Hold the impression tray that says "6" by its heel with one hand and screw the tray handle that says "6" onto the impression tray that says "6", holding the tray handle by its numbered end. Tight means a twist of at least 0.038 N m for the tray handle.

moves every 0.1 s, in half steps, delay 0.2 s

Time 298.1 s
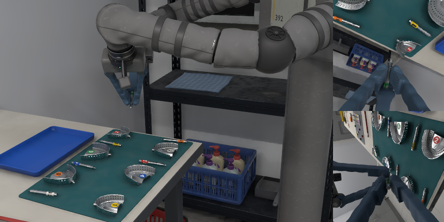C521 R473586516494550414503586550006e498557653 L473590510504587550400500507005e551547463

hold
L499494493
L498486478
L488484458497512510500
L474492441491534525500
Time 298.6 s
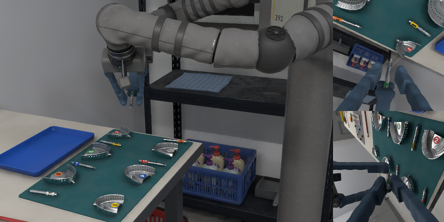C521 R473586516494550414503586550006e498557653 L473589510504587550400500507024e551547463

L459504436485556542540
L448514441477574553540
L445520451472584558540
L443522459468590557540
L442526465465594554540
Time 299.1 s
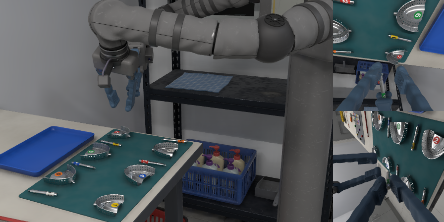C521 R473586516493550414503586550006e498557653 L466589499498591542409481537024e550541462

L440528468462596550540
L441532474460596547521
L442534476458596546500
L445538480456596540500e491512522
L450544483454594537500
